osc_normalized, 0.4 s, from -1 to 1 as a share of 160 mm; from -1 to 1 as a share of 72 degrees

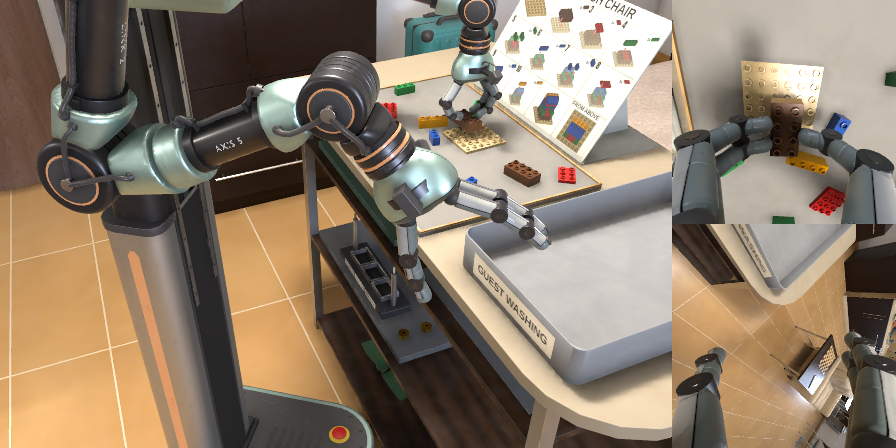R 419 -241 243, 63 -1 -77, 77 9 63, 126, tips 0 -75 146, 12 74 147, -12 74 147. L 350 470 52, 0 0 -100, -77 -64 0, 25, tips 0 23 130, 12 -19 131, -12 -19 131. Base. Camera 433 -827 712, -23 78 -59, 97 26 -3

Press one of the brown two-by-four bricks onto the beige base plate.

[0.001, -0.002, -0.001, 0.000, 0.000, 0.000, -1.00, 0.000, 0.000, 0.000, 0.000, 0.000, 0.000, 0.000, 0.000, 0.000, 0.032, -0.114, -0.058, 0.002, 0.001, -0.010, 0.84, 0.000, 0.000, 0.000, 0.000, 0.000, 0.000, 0.000, 0.000, 0.000, 0.000, 0.000, 0.000]
